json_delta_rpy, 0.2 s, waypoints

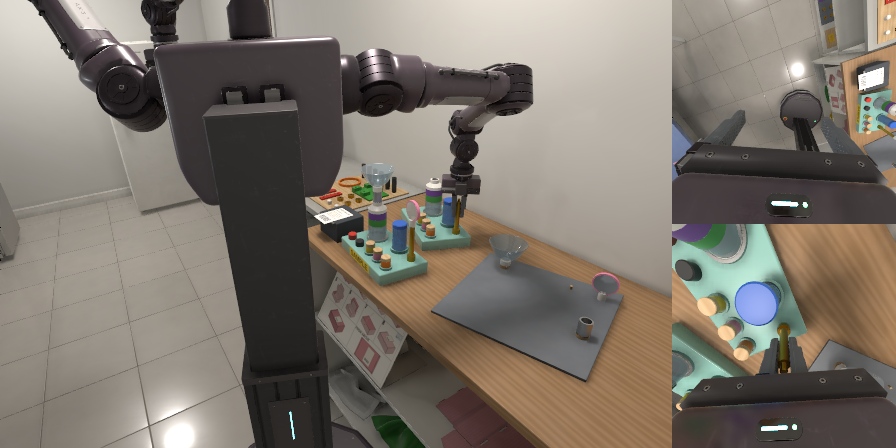R 371 -551 114, 0 0 -100, -34 -94 0, 13. L 483 251 507, 0 0 -100, 0 -100 0, 110. Base. Camera -730 -56 662, 89 -9 -44, -12 -99 -5

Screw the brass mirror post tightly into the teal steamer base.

{"right": {"position": {"x": 0.0, "y": 0.5, "z": -0.2}, "rotation": {"roll": 0.0, "pitch": 0.1, "yaw": -49.4}, "grip": 0.00}, "left": {"position": {"x": -0.6, "y": 0.0, "z": 0.3}, "rotation": {"roll": -0.1, "pitch": -0.1, "yaw": 0.0}}, "base": {"forward": 0.1, "left": 0.1, "turn_left": 0.0}}
